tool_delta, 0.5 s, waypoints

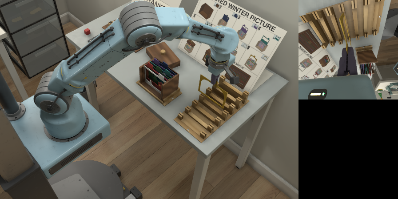R 230 867 807, 0 100 0, -74 0 -68, 1. Camera 1040, -1 77 64, 100 1 0

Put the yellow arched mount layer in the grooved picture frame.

R351565412500503500499
